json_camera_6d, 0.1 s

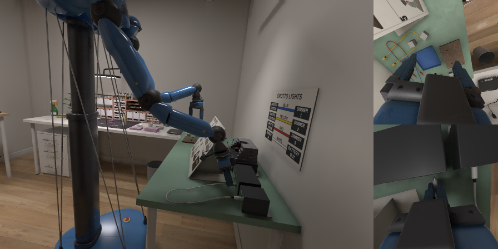R 190 255 745, 28 95 14, -15 18 -97, 11. L 71 -52 1302, -2 98 20, -73 -15 67, 94. Base. Camera 422, 8 -98 -20
{"right": {"position": [0.190, 0.255, 0.745], "rotation": [0.948, -0.251, -0.195, -0.151, 0.184, -0.971], "gripper": 0.011}, "left": {"position": [0.071, -0.052, 1.302], "rotation": [-0.683, 0.131, -0.719, -0.730, -0.149, 0.667], "gripper": 0.094}, "base": [0.000, 0.000, 0.000]}

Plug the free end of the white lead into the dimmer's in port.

{"right": {"position": [0.195, 0.255, 0.745], "rotation": [0.948, -0.250, -0.195, -0.151, 0.184, -0.971], "gripper": 0.000}, "left": {"position": [0.071, -0.052, 1.302], "rotation": [-0.683, 0.132, -0.718, -0.730, -0.149, 0.667], "gripper": 0.094}, "base": [0.000, 0.000, 0.000]}
